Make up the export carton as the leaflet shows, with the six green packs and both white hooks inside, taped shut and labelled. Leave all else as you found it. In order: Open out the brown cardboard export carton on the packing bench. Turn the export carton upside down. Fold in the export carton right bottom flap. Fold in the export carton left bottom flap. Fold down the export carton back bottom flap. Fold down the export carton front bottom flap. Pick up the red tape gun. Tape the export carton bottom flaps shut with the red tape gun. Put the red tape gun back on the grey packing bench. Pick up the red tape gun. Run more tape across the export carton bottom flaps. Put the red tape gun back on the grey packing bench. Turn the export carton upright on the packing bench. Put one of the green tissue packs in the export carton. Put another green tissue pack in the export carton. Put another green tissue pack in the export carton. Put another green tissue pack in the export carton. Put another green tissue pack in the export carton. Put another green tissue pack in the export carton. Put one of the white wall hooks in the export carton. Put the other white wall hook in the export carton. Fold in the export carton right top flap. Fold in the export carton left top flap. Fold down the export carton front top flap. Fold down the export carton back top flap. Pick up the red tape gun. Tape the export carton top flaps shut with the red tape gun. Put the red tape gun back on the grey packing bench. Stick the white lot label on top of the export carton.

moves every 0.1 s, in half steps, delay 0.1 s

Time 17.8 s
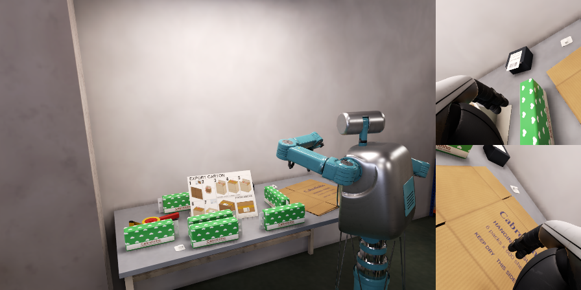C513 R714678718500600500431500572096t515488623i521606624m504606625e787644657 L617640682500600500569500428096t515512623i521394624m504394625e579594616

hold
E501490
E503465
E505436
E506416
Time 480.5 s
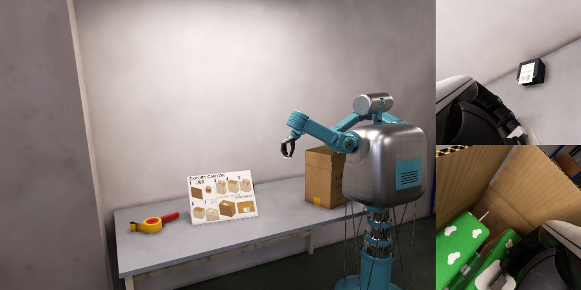C513 R699647735481597488581523553035t515521624i521572626m504572625e751563734 L605623700503600497571496430007t516465624i521442625m504443625e594557616

R500418500
R500408500
R500402500
R502402501e517456475
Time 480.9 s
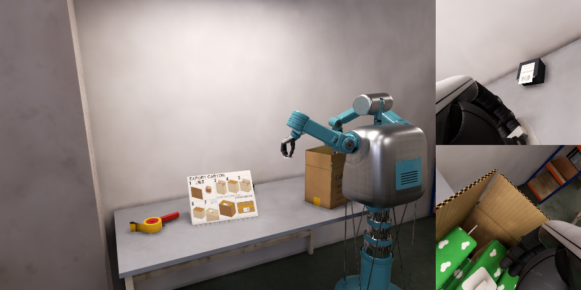C513 R699630736481597488581523554035t515521624i521572626m504572625e755555731 L605623699503600497571496430007t516465624i521442625m504443625e594557616

R507406503
R523422513
R539442525
R559460540e555474487
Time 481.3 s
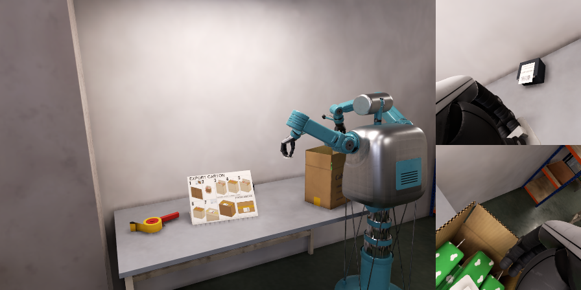C513 R701610737481597488581523554035t515521624i521572626m504572625e760547727 L605623699503600497571496430007t516465624i521442625m504443625e594557616

R572470548e567476486
R579474552e573492496
R582474555e573504500
R582474555e570508498
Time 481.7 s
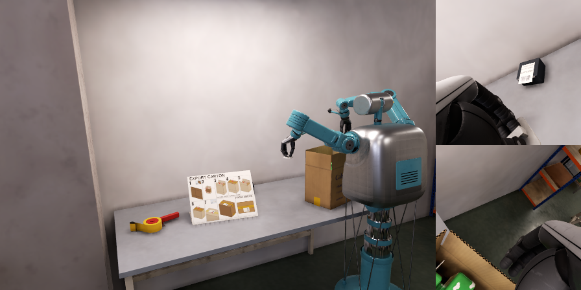C513 R715602746481597488581523554035t515521624i521572626m504572625e775543725 L605623699503600497571496430007t516465624i521442625m504443625e594557616

R582474555e566510496
R581474553e561512494
R581474553e557512492
R578474551 Lt500490497
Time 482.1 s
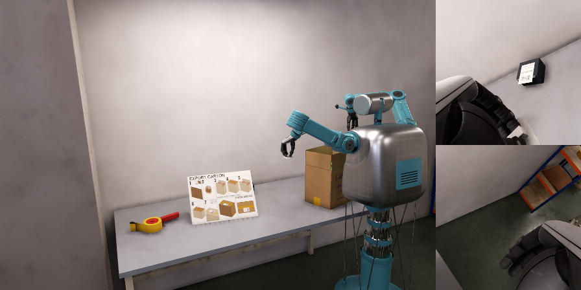C513 R733597758481597487581523554035t515521624i521572626m504572625e789545724 L605623699503600497571496430007t516465624i521442625m504443625e594557616

R570476547
R552484534
R532490520
R515494510
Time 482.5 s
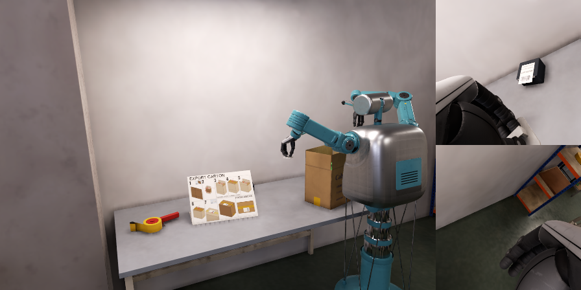C513 R748592768481597487581523554035t515521624i521572626m504572625e798548723 L605622699503600497571496430007t516465624i521442625m504443625e594557616

hold
hold
hold
L500488500
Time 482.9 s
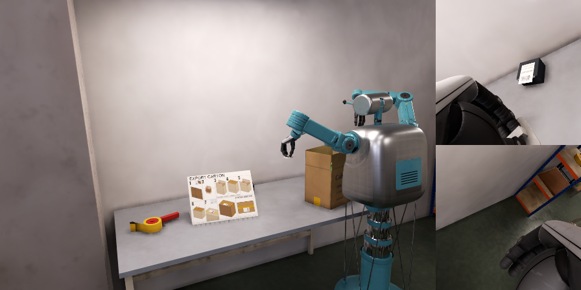C513 R750591770481597488581523554035t515521624i521572626m504572625e799548723 L605623699503600497571496430007t516465624i521442625m504443625e594557616

L499474502
L497452505
L497436507
L497420510
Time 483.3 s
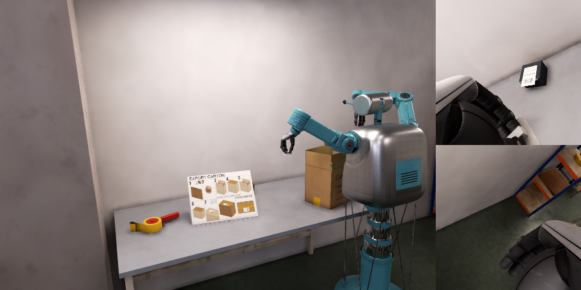C513 R750591770481597488581523554035t515521624i521572626m504572625e799548723 L604615700503600497571496430007t516465624i521442625m504443625e595555616

L497414512
L495418511
L496428509
L497446507
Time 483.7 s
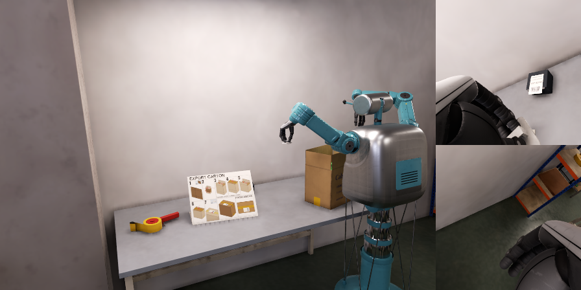C513 R750591770481597488581523554035t515521624i521572626m504572625e799548723 L603597702503600497571496430007t516465624i521442625m504443625e600549615

L497466505
L498484504
hold
L500500500
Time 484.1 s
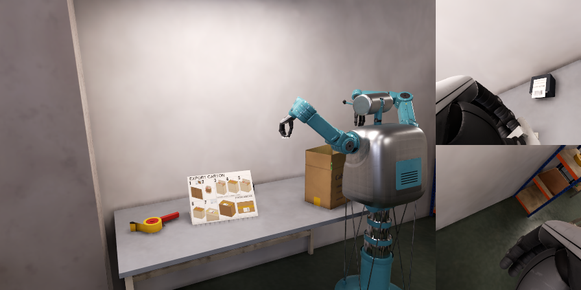C513 R750591770481597488581523554035t515521624i521572626m504572625e799548723 L603591703503600497571496430007t516465624i521442625m504443625e602546616

hold
B500499499
B496493492
B488481480
B480469467
B474460457
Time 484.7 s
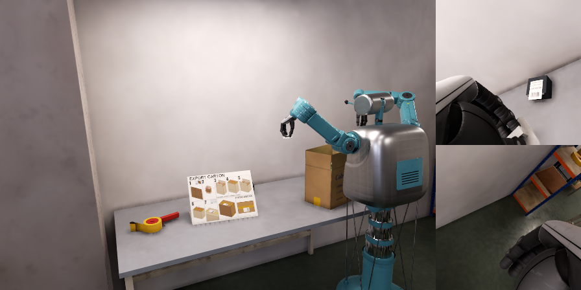C513 R756591768481598488583522551035t515521624i521572626m504572625e806548720 L608592706503600497569496428007t516465624i521442625m504443625e606546618

B471455451
R500500500 B471454450
B473458455
B478466463
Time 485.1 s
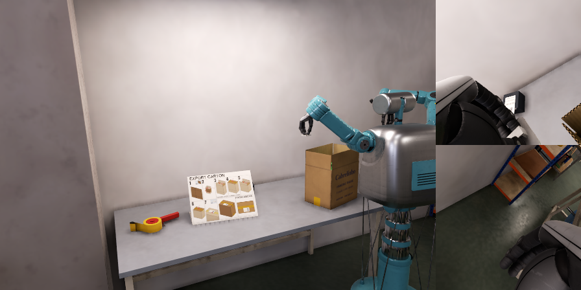C513 R798591755479597491589523539035t515521624i521572626m504572625e839548701 L642591715502600497558496419007t516465624i521442625m504443625e626546629

B485477474
B494489488
hold
hold
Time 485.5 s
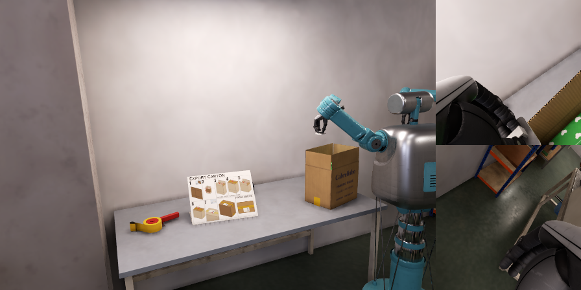C513 R822591744478597493592523531035t515521624i521572626m504572625e857548687 L663591717501600497551497414007t516465624i521442625m504443625e639545633

hold
hold
hold
hold
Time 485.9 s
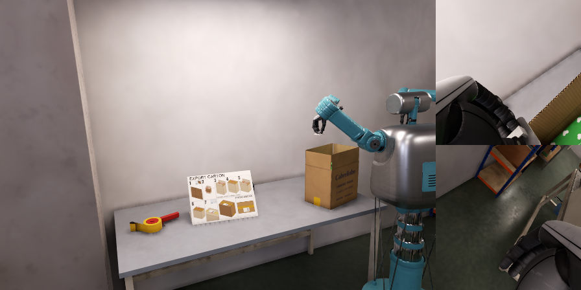C513 R820591745478597493592523531035t515521624i521572626m504572625e856548688 L661591718502600497551496414007t516465624i521442625m504443625e638546633

hold
hold
hold
L510506502498500498500
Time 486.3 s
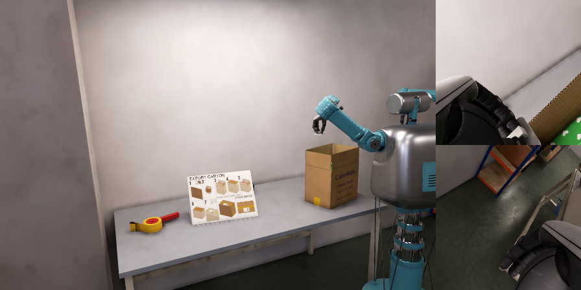C513 R820591745478597493592523531035t515521624i521572626m504572625e856548688 L661591718502600497551496414007t516465624i521442625m504443625e638546633

L521516506495498497500
L538528512489496494500
L554536517485496491500
L562540518485496491500e529480559
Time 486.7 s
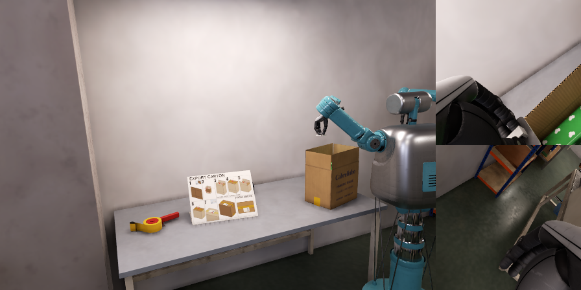C513 R820591745479597493592523531035t515521624i521572626m504572625e856548688 L666594719505600493552491415007t516465624i521442625m504443625e641543637

L558540518485496491500e518496563
L544532513489496492500e511504549
L529520510493498495500e504508533
L513508505t499491497i500505498
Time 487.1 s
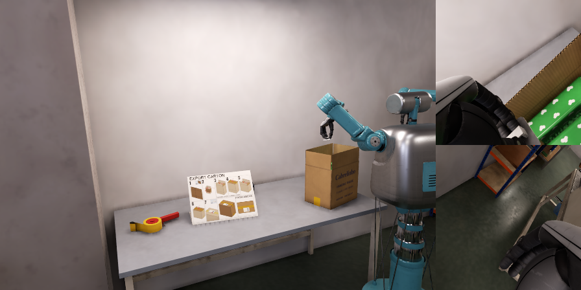C513 R820591745479597493592523531035t515521624i521572626m504572625e856548688 L678602723511598482554479418007t516465624i521442625m504443625e646541649

L504502501500500498500
hold
hold
L498512500
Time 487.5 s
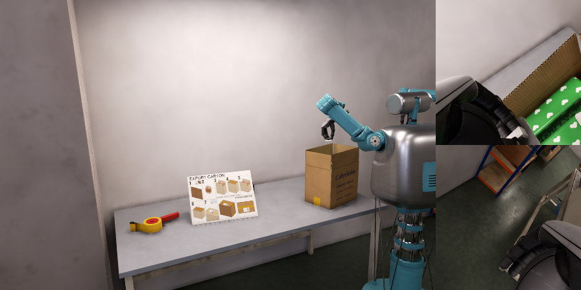C513 R820591745478597493592523531035t515521624i521572626m504572625e856548688 L680603723512598482554478419007t515465624i521442625m504443625e646541651

L500528500
L500548500
L500566500
L500578500
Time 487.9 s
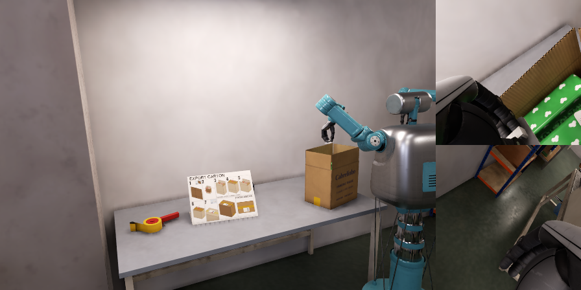C513 R820591745478597493592523531035t515521624i521572626m504572625e856548688 L680609723512597481554478419007t515465624i521442625m504443625e645543653

L500584500
L500586500e491528535
L500584500e482542537
L498580500e487542536
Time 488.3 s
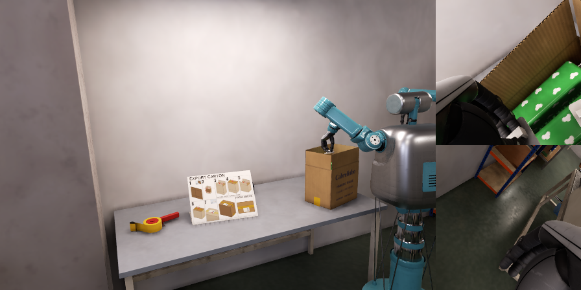C513 R820591745478597493592523531035t515521624i521572626m504572625e856548688 L680627723512597481554478419007t515465624i521442625m504443625e644547659

L498576500t501490497e495532534
L500566500e500524531
L500552500e503520527
L500540500e504516521
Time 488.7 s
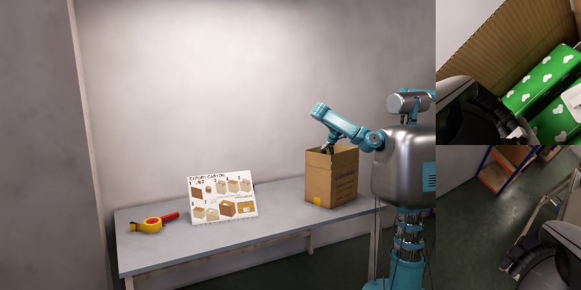C513 R820591745478597493592523531035t515521624i521572626m504572625e856548688 L680643723512597481553478419007t515465624i521442625m504443625e642554666

L500532500e503514517
L500522500e500512510
L500514500
hold
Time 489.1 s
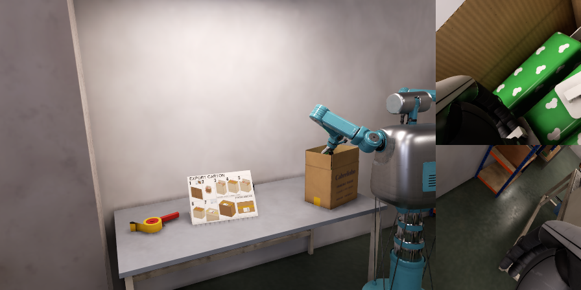C513 R820591745478597493592523531035t515521624i521572626m504572625e856548688 L680650723512597481554478419007t515465624i521442625m504443625e642557670

hold
hold
Lt501495498i500502499m500502499
Lt500499500i500501500m500501500
Lt500501500i500499500m500499500
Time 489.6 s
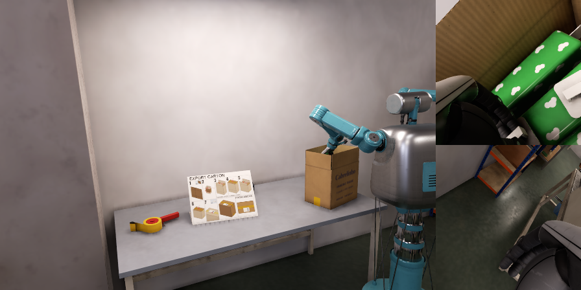C513 R820591745478597493592523531035t515521624i521572626m504572625e856548688 L680651723512597481553478418007t515465624i521442625m504443625e642558670

Lt500502500i500498500m500498500
Lt500502500i500498500m500497500
Lt500503500i500497500m500497500
Lt500507500i500492500m500491500
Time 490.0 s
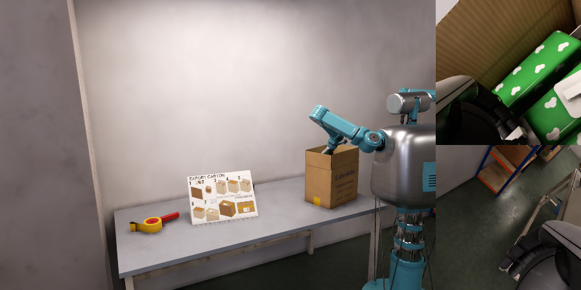C513 R820591745478597493592523531035t515521624i521572626m504572625e856548688 L680651723512597482554478419012t515467624i521440625m504441625e642558670

Li500493500
hold
Lt500502500
hold
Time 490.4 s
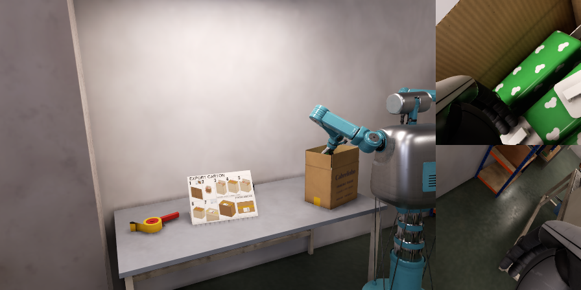C513 R820591745478597493592523531035t515521624i521572626m504572625e856548688 L680651723512597482554478419027t515474624i521432625m504432625e642558670

hold
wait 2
L500490500t500504500i500495500m500496500
L500478500
L500458500
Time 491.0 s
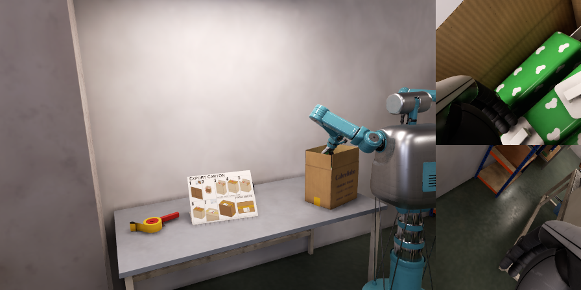C513 R820591745478597493592523531035t515521624i521572626m504572625e856548688 L680650723513597481554478419032t515476624i521430625m504430625e642557670

L500440500
L500422500t500501500
L500408500
L500398500
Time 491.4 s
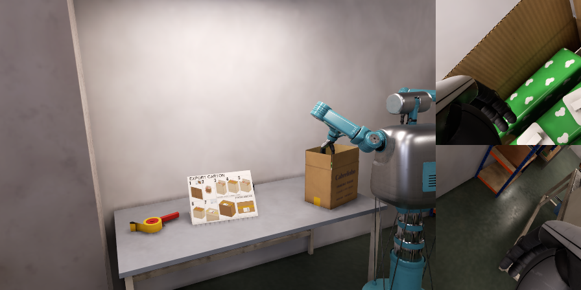C513 R820591745478597493592523531035t515521624i521572626m504572625e856548688 L680636723513598482554478418036t515478624i521427625m504428625e642552664

L500396500
R500500500500498500500 L502398500
R498500498502494500500t500498500i500503500m500503500 L502406498500502500500t500503500i500497500m500497500
R497498493502486498500t500492500i500508500m500508500 L505428497502508500500t500509500i500492500m500491500
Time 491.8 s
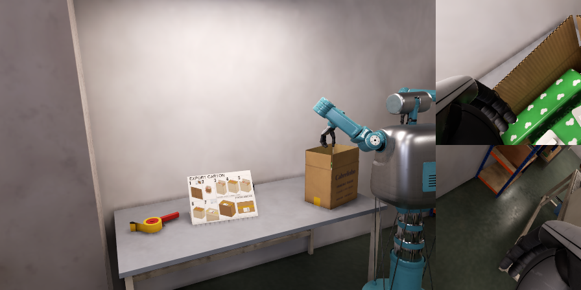C513 R820591745479597493592523532036t515521624i521572626m504572625e856548688 L680613723513598482553478418036t515479624i521427625m504428625e643546655

R496496489505478497500t500487500i500513500m500513500 L505450495504512501500t500514500i500487500m500486500
R495496485507470497500t500484500i500516500m500516500 L507470493504516501500t500517500i500484500m500484500
R495496483507466497500t500483500i500517500m500517500 L509480494506518501500t500518500i500483500m500483500
R493496482507464497500t500482500i500517500m500517500 L510484492508518502500t501515500i500486501m500483500
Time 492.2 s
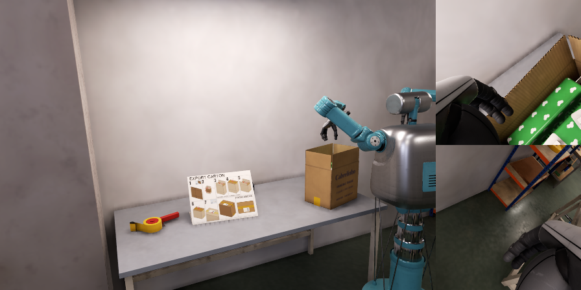C513 R819590743482598493585519549067t515506625i521588626m504588626e860549685 L681604722510598484545481413069t515495625i521411625m504411626e642544650

R493496482507464497500t501485499i500512499m500515500 L508484491508518502500t500514499i500486499m500485500
R493496482507464497500t501491498i500507498 L508486491506518501500e486514489
R495496483507464497500i500504499 L509486494506518501500
R495496483507464497500e525508478 L509486494506520501500t500501500
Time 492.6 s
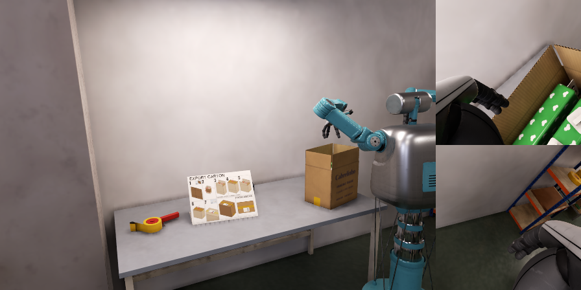C513 R818590739486599494569514571096t516489623i521603625m504605626e865551682 L683600720507599488533486407096t515512623i521396625m504394626e640546647

R495496483507464497500e523508478 L510484492508520502500
R494496480507464497500 L508484491508518502500
R493496482507464497500 L508486491506518501500
R493496484507464497500 L510486492506518499500
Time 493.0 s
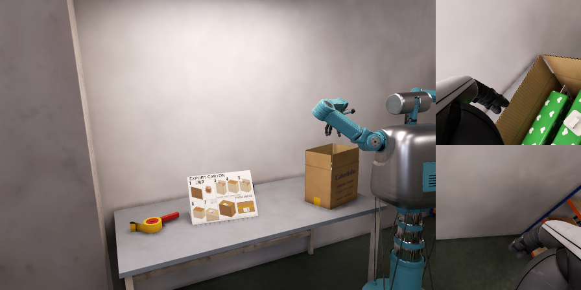C513 R817589735490599496547509588096t516488623i521606624m504606626e871553677 L685597719505600493519492402096t515512623i521395625m504393626e637548644

R495496483507464497500 L510484492506518499500
R496496481507464497500 L508484491506518501500
R494496480507464497500 L508484491508520502500
R493498482507464497500 L509486494508520502500
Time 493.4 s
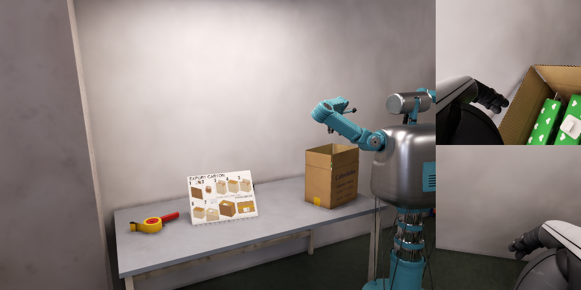C513 R816588731493600499522503598096t516488623i521606624m504606626e876558674 L687594717503600497506497400096t515512623i521395625m504393626e635551642

R493496482507464497500 L507486493506518501500
R495496483507464497500e518518479 L508486491506518501500
R495496483507464497500 L510484492506518499500
R496496481507464497500 L510484492506518499500
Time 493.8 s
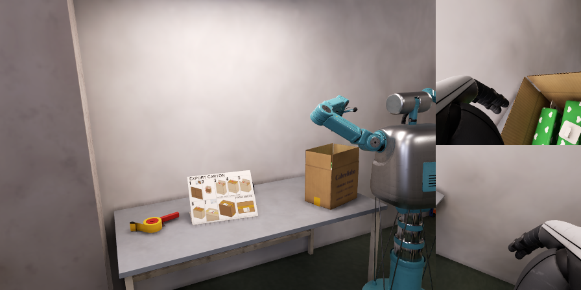C513 R815587728495600503495497600096t516488623i521606624m504606626e880562670 L689590716502600502491502400096t515512623i521395625m504393626e633554640

R496498481507464497500 L508484491506518501500
R495498483507466497500 L508486491508518502500
R495496485505470497500 L507488493508518502500
R496496489502476498500 L505490495504514501500
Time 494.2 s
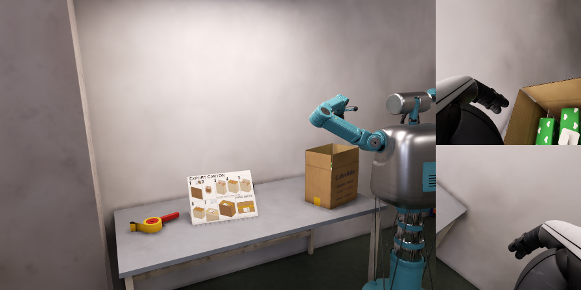C513 R814586724496600507469492595096t516488623i521606624m504606626e883567667 L690587714502600507478507403096t515512623i521395625m504393626e632556639

R497498493502484498500 L503494496502508500500
hold
R500500498500498500500
hold
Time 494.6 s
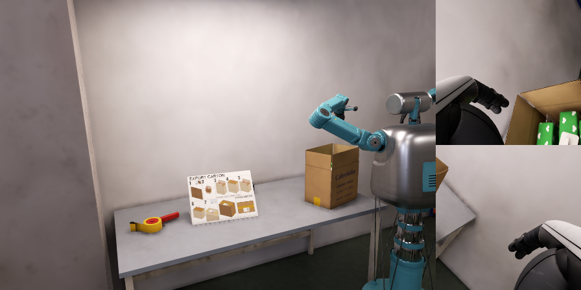C513 R813586722497600508459491591096t516488623i521606624m504606626e885569666 L691586714502600509473509404096t515512623i521395625m504393626e631558638

hold
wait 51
B500500501
B501495508
B504486521
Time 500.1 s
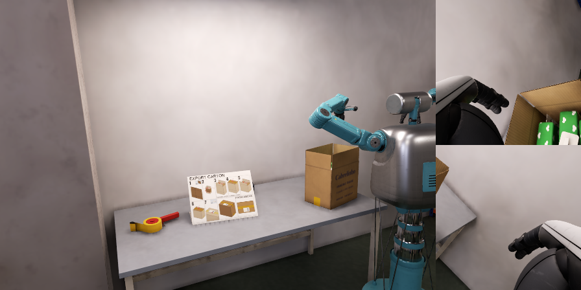C513 R813586723497600508459491591096t516488623i521606624m504606626e885569666 L691586713502600509473509404096t515512623i521395625m504393626e631557638

B507477536
B510468549
R501502502 B512462559
B513458566
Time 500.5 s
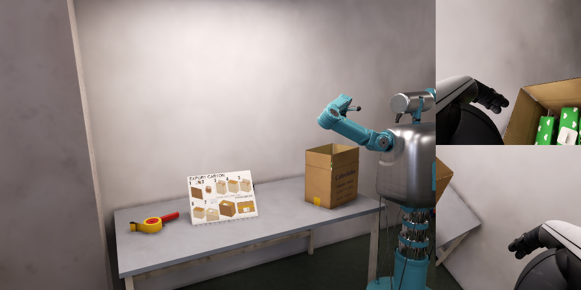C513 R811586733496600508448491585096t516488623i521606624m504606626e889569682 L691586709501600509485509402096t515512623i521395625m504393626e639558628

B514456570
B514456570
B514458566
L499500502 B512462559
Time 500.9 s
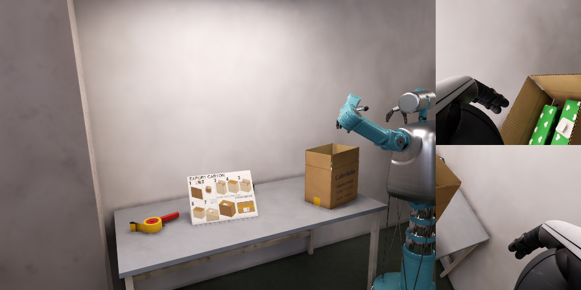C513 R806586751494600506431491572096t516488623i521606624m504606626e892569717 L694586701499600509507509401096t515512623i521395625m504393626e659558611

B510469549
B507477537
B504486522
B501495508
